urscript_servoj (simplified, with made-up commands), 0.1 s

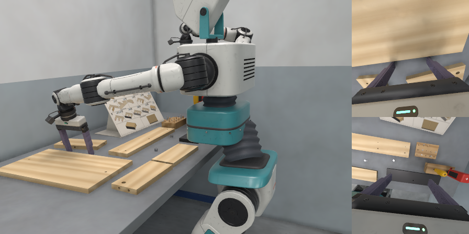R joints -8 113 30 113 -60 98 -147, 343 -375 286, 0 0 -100, 0 -100 0, 128. L joints 80 17 -89 42 -82 75 -64, 626 138 17, 1 -25 -97, 100 5 0, 110. Torso joints 318. Base. Camera -290 1016 420, 44 -87 -21, -89 -45 -3
right: servoj([-0.1412, 1.9787, 0.5163, 1.9739, -1.0534, 1.7170, -2.5630])
right: rq_move(0)
left: servoj([1.4018, 0.2969, -1.5595, 0.7417, -1.4260, 1.3143, -1.1139])
left: rq_move(35)
set_torso([0.318])
set_base([0.000, 0.000, 0.0000])

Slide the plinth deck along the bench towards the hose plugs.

left: servoj([1.4031, 0.3189, -1.5613, 0.7482, -1.4299, 1.3158, -1.1194])
